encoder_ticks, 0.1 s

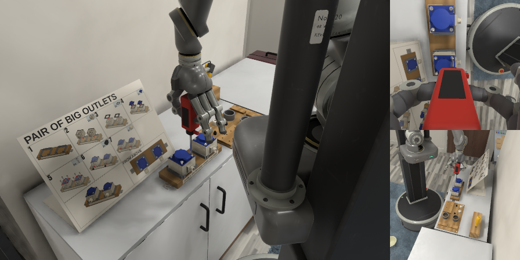R joints -85 20 -47 133 17 43 144, 346 281 221, -4 0 -100, -75 -66 3, 36, tips 0 -35 156, 30 95 177, 0 24 156, -30 95 176. Torso joints 780. Base. Camera -335 336 674, 81 -8 -58, -10 -99 -1
1079,2274,1511,3563,2242,2537,3686,36,0,-35,156,30,95,177,0,24,156,-30,95,176,780,0,0,2048

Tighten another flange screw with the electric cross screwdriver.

1087,2288,1521,3563,2255,2531,3679,20,0,-15,149,30,94,177,0,-5,141,-30,94,176,779,0,0,2048
